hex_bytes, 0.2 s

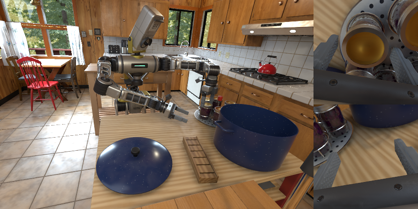R 189 410 776, 94 26 -24, -25 0 -97, 88. L 336 370 885, 0 100 0, 76 0 65, 85. Base. Camera 482, 2 41 91, 100 -5 0

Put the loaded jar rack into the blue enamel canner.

80080080080080080032780180665A8008008003B0800800800
